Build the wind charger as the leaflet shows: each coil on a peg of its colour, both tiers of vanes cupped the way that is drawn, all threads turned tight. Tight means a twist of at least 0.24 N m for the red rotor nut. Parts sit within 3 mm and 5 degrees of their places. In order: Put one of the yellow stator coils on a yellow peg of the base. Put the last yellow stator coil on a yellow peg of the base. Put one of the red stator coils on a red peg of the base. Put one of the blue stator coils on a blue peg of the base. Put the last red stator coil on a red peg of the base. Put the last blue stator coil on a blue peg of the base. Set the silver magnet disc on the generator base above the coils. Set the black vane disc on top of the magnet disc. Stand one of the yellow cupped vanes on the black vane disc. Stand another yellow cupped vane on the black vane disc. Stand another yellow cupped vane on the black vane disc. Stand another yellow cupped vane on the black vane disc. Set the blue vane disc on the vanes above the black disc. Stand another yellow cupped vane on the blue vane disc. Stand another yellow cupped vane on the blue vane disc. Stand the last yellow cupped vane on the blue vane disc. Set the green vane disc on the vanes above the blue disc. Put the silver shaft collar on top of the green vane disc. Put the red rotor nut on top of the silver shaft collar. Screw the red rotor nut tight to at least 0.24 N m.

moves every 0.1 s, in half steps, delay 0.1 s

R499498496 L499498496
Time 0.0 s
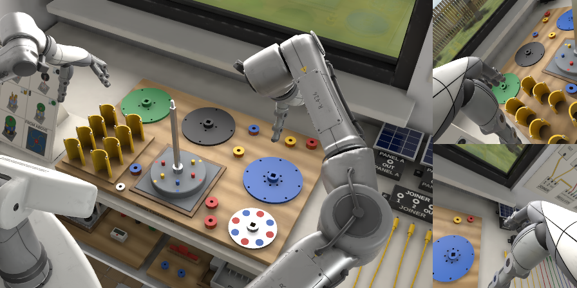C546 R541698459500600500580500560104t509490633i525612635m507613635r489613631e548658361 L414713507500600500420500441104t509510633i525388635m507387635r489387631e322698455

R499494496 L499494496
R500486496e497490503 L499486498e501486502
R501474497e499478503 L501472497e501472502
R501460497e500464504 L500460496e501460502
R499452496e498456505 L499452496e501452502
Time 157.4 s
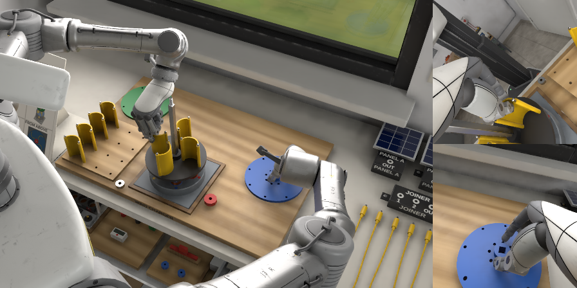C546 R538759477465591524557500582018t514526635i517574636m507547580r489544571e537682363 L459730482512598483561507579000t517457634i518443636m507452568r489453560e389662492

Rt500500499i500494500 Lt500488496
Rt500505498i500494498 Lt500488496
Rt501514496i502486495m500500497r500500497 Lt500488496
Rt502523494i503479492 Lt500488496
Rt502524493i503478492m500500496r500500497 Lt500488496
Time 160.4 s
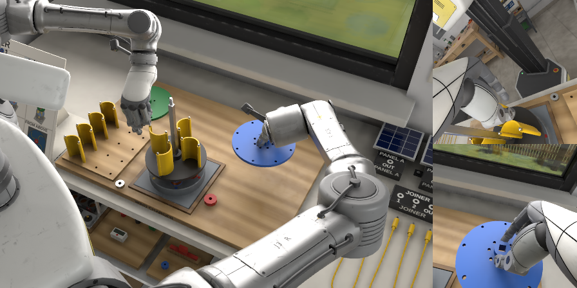C546 R527726479466591525558500581013t515529634i517569635m507549567r489546560e547653365 L452718480510599493520505598006t516466634i517433636m507453580r489457571e373649490

R433394493t501522493 L472502506502462506500
R430396484t501522493 L474504512500462506500
R428398478500502500500t501522493 L476506515500462506500
R423404471t501522493 L476510522501462508500
R418412469498502501500t501522493 L478510527501462508500
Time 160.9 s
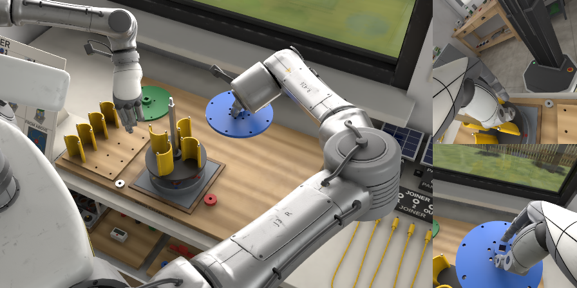C546 R511700478467591526560499580013t515529634i517569635m507549567r489546560e547633366 L445720483506600496485504599006t516466634i517433636m507453580r489457571e364641487

R409424474498502501500t501522493 L480512533498462507500
R399442487498504501500t501522493 L482512537498462507500
R391466505t501522493 L485512540498462507500
R389490523500502500500t501522493 L487512545500462506500
R405512527t501522493 L489512551500460504500
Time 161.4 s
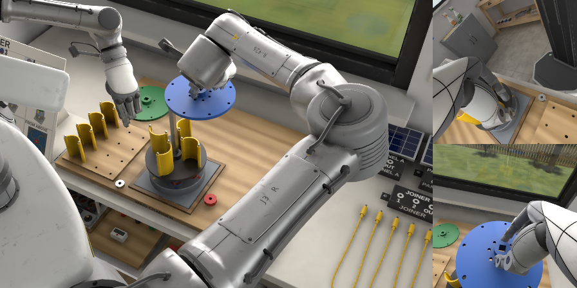C546 R487684474467591527562499578013t515529634i517569635m507549567r489546560e540619372 L440723492500600496453503588006t516466634i517433636m507453580r489457571e359638485

R438526521t501522493 L491512555498460505500
R469524509t501522493 L494510558496462506500
R490512502t501522493 L500510562498462507500
R499502496t500522493 L502508568498462505500
Rt500522493 L504508573498462505500
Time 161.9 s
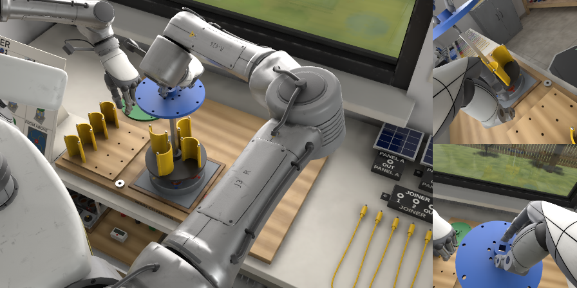C546 R473689479468591527563499578013t515529634i517569635m507549567r489546560e529622382 L438727507496600493425502567006t516466634i517433636m507453580r489457571e359640485

Rt500522493 L506508579496462506500
R499496496500502500500t500522493 L509510582495462504500e538534516
Rt500522493 L511512579497462503500
Rt500522493 L514518576497462503500
Rt500522493 L514524559497464503500
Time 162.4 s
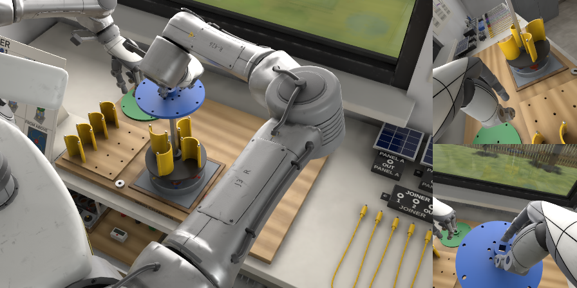C546 R473689479468591527563499577013t515529634i517569635m507549567r489546560e529621382 L439730528496599486407501538006t516466634i517433636m507453580r489457571e365646488

Rt500522493 L510530539497470503500
Rt500522493 L505524519499480503500
Rt500522493
Rt500522493
Rt500522493 L500496494502500499500
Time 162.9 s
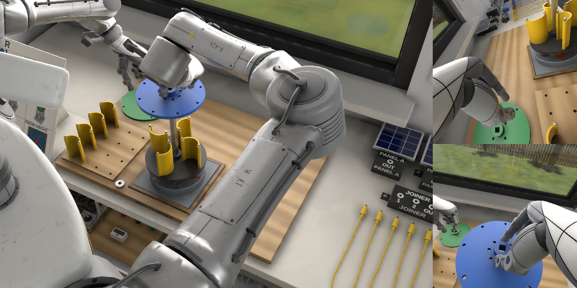C546 R473689479468591527563499577013t515529634i517569635m507549567r489546560e529621382 L442736538497598482401500516006t516466634i517433636m507453580r489457571e371653489

Rt500522493
Rt500522493
Rt500522493 L499498498
Rt500522493
R501498497t500522493
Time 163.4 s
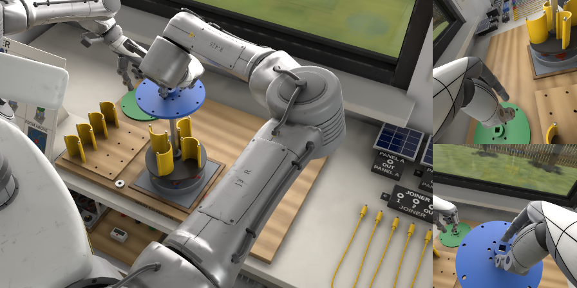C546 R473689479468591527563499577013t515529634i517569635m507549567r489546560e529621382 L442736538497598483401500516006t516466634i517433636m507453580r489457571e371653489

Rt500522493
Rt500522493
Rt500522493
R499498496t500522493
Rt500522493
R499502496498500501500t500522493
R497508497t500522493
R497518497t500522493
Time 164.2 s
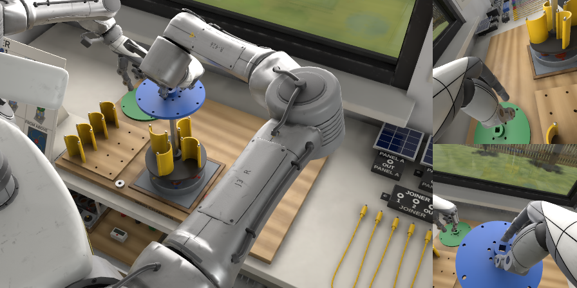C546 R473689479467591526563500577013t515529634i517569635m507549567r489546560e529622382 L442736538497598483401500516006t516466634i517433636m507453580r489457571e371653489

R499524496t500522493
R500524496t500522493
R500522496t500522493
R500522496t500522493
R499530496500502500500t500522493
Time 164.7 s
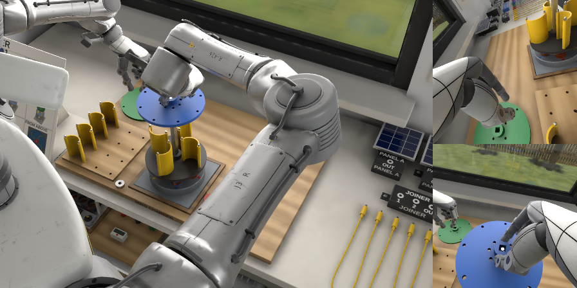C546 R472696480467591526563500577013t515529634i517569635m507549567r489546560e529625383 L442736538497598483401500516006t516466634i517433636m507453580r489457571e371653489

R499552496t500522493
R499576496t500522493
R499588496t500522493
R499584496t500522493
R499560496t500522493
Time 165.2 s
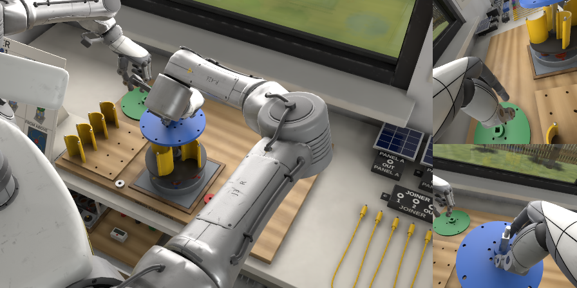C546 R473713480467591526564501577013t515529634i517569635m507549567r489546560e527635385 L442736538497598483401500516006t516466634i517433636m507453580r489457571e371653489

R499536496t500522493
R499520496t500522493
R499514496t500522493
R499506496t500522493
Rt500522493
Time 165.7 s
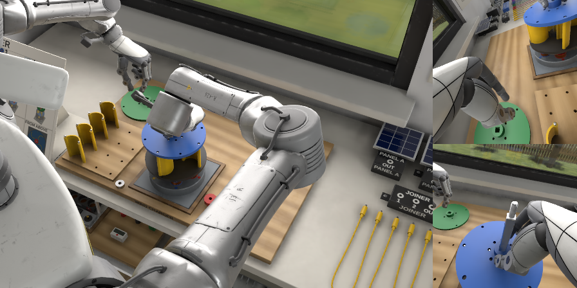C546 R472722480468591526564500577013t515529634i517569635m507549567r489546560e526642386 L442736538497598483401500516006t516466634i517433636m507453580r489457571e371653489

Rt500522493
Rt500522493
R499500496t500517496i502483495 L502496493500498500500t500502500i500498500
Rt500506499i501494499e498512501 L509490479502488499500
R499498496t500499500i500501500 L516486462504476500500
L523486442506466500500
Rt500499500i500501500 L529488429506462498500
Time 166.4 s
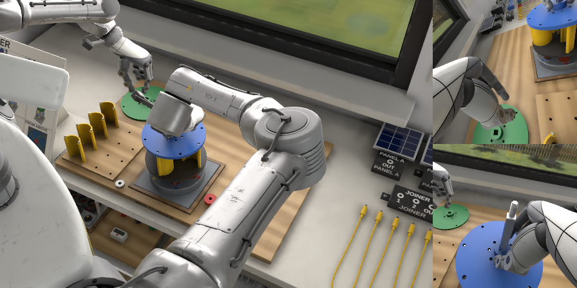C546 R472722480468591526564501577015t515528634i517570636m507549567r489546560e526643385 L444735534498599483400500508009t516467634i517432636m507453580r489457571e367649488

L528492426506464498500
Rt499497500i500502500 L523494430506466500500
R499498498t499495500i500506500m500499504r500499503 L516494434506468498500
Rt499494500i500507500m500498507r500498506 L512492436503472497500
Rt499494500i499506500m500499509r500498508 L506494436503476497500
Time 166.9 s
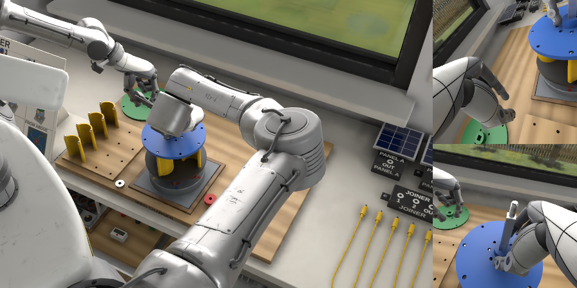C546 R472722479467591526564501577019t515526634i517573636m507549568r489546561e526643386 L450734518502599489403500477009t516467634i517432636m507453580r489457571e358635485

R499496496i499502500m500499508r500498507 L500496438504476499500
R500484494r500499505 L480496441504470500500
R505472490499498498500i500499500m500500502r500500503 L457494443504464500500
R524472472496494495500t500502501m500500502 L430496460506460500500e438502459
R546484451495488493500t500503500r500500501 L408500483507458502500
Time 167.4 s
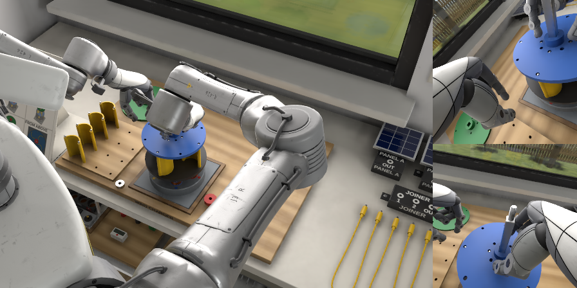C546 R473719479468591526563500577026t514520634i516579636m507547578r489543570e527641385 L447732503505600493411501454009t516467634i517432636m507453580r489457571e348637479

R559496431494482489500 L394508508507456502500
R566502420491478488500t500502500 L391514524506456504500e444496455
R561518417491478486500 L393520534506456504500e447510456
R551538421491476486500 L397522539506456504500
R548558429492476486500 L416524534506462504500
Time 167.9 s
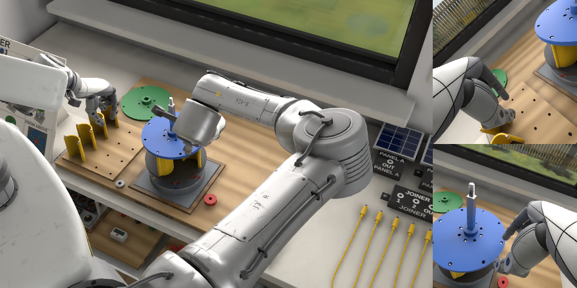C546 R487719462473595517551500586023t514523634i516578636m507546580r489543571e540633374 L423735504505600499433503426009t516467634i517432636m507453580r489457571e333635467

R549566437492478486500 L443524524507468506500
R545564449493482488500 L471516513504480505500
R535554463494484489500 L488504507
R522534479497490493500
hold
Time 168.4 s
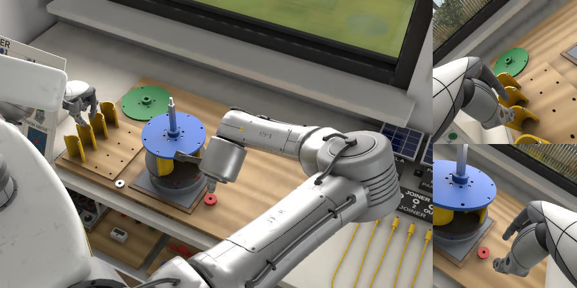C546 R499735448482598507535500594023t514524634i516578636m507546580r489543571e547637366 L411740509502600503451503413009t516467634i517432636m507453580r489457571e328640463

R499500496
hold
hold
hold
L500512500t500498500i500503500
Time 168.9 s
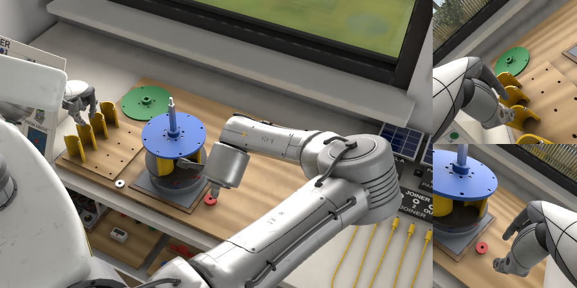C546 R499736447484598506533500594023t514524634i516578636m507546580r489543571e548638366 L411740510502600503451503413009t516467634i517432636m507453580r489457571e328640463

L498526501502500499500t501495500i500505500
L498534501i500506500
L497534499t501496500i501506500
L499522498t501497500i501506500
Lt501497501i501506500
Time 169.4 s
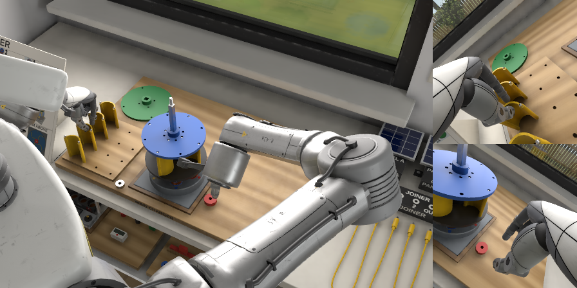C546 R499736447484598506533500594023t514524634i516578636m507546580r489543571e548638366 L410747510502600503451504413001t516463634i517438636m507453580r489457571e327648462

Lt500497500i500506499
Lt500496500
Lt500498500i500502500
Lt501494498i501505498
Lt501490496i502511496m500500497r500500497
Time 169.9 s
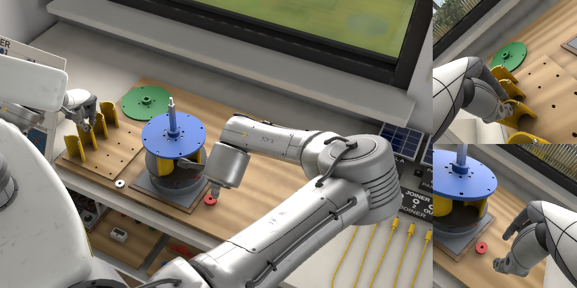C546 R500736447484598506533500594023t514524634i516578636m507546580r489543571e548638366 L411748510502600504451504413000t517460635i518443636m507453580r489457571e327650461

Lt501487495i502514494
Lt501487495i502513495m500500496r500500497
Lt501488496m500500497r500500497
L499496498t501488496m500500497r500500497
L499486498t501488496m500500497r500500497
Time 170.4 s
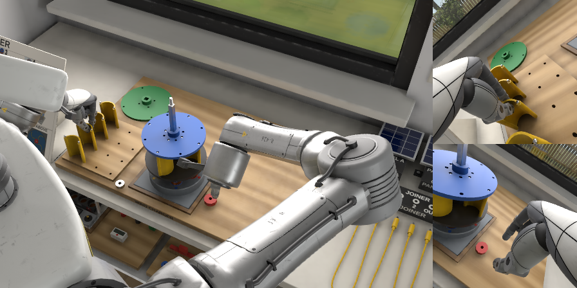C546 R500736447484598506533500594023t514524634i516578636m507546580r489543571e548638366 L411748510502600504451504413000t517458634i518444635m507453576r489457567e327650461

L499474496501498502500t501488496m500500497r500499497
L502452493501496502500t501488496m500500497r500499497e509446514
L511434489500492500500t501488496m500500497r500499497e515432516
L535426478500488500500t501488496m500500497e526438524
L557430470500484500500t501488496m500499497r500499498e538460533
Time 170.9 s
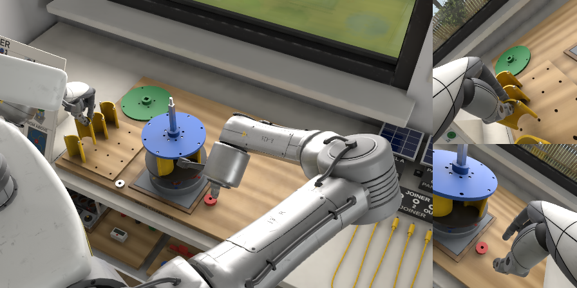C546 R499736447484598506533500594023t514524634i516578636m507546580r489543571e548638366 L411739510502600504454504412000t517459634i518445635m507453571r489456563e328640463

L582436473500482500500t501488496e548494544
L594440484500482500500t501488496r500498499e551536545
L598438499500484500500t501488496m500499499e556556545
L595434509500484500500t500488496e560564546
L596426515502486499500t500488496e569564547
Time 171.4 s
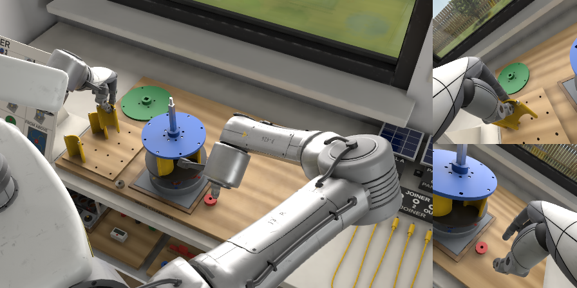C546 R500737447484598506533500594023t514524634i516578636m507546580r489543571e548638366 L431724505501600504468504405000t517459634i518445635m507452568r489454560e339642473

L595426514502486499500t500488496e580568547
L597424513502484499500t500488496e597566549
L597428508500482500500t500488496
L600432499500478500500t500488496
L599444484502472499500t500488496e643554540
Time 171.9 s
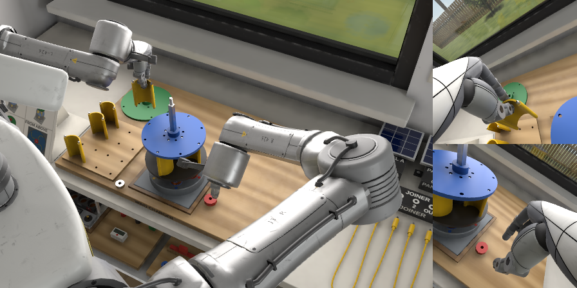C546 R500736447484598506533500594023t514524634i516578636m507546580r489543571e548637366 L455706509501600504481504402000t517459634i518445635m507451568r489453560e360657485

L593464457502466499500t500488496e649532534
L584486432502464499500t500488496e643502528
L568510413502464499500t500488496e628448527
L551526408500464500500t500488496e616408525
L527530430500472500500t500488496e584426513
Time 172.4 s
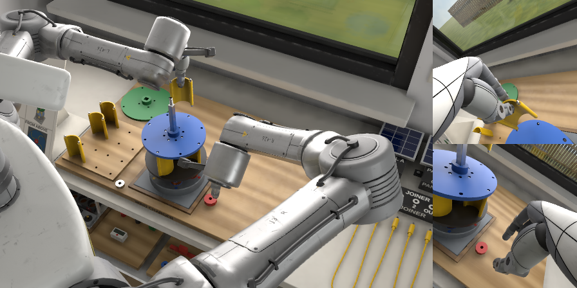C546 R500736447484598506533500594023t514524634i516578636m507546580r489543571e548637366 L478700497500600505510505401000t517459634i518445635m507451568r489453560e395661493

R499498496 L511528455500482500500t500488496e553464504
L502518478t500488496e522490500
Lt500488496e511496500
Lt500488496
Lt500488496
